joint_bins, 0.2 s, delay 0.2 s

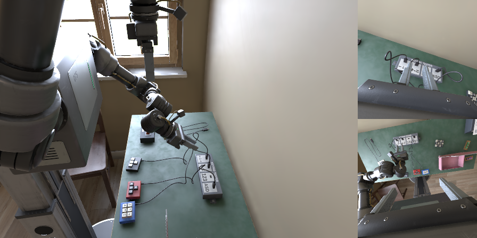R joints 152 9 -99 118 -54 53 -149, 314 -32 1372, 0 0 -100, 0 -100 0, 110. L joints 39 22 -73 122 -42 -96 -61, 476 69 979, 78 -6 -63, -2 -100 8, 28. Torso joints 867. Camera 305 -590 1597, 13 80 -58, 99 -16 0

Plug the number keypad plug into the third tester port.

128 129 128 129 128 128 128 255 101 135 169 129 166 142 137 64 128
